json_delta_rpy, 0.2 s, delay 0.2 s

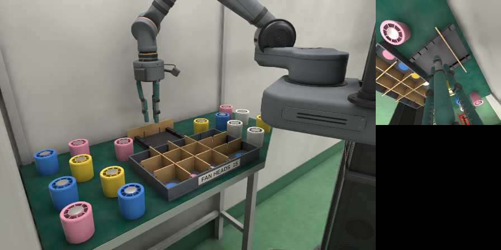R 548 91 95, -1 0 -100, 96 -28 -1, 28. Base. Camera 10 747 389, 48 -80 -36, -86 -51 -1

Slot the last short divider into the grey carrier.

{"arm": {"position": {"x": 9.4, "y": -9.1, "z": -4.4}, "rotation": {"roll": 0.4, "pitch": 0.0, "yaw": -0.3}}}
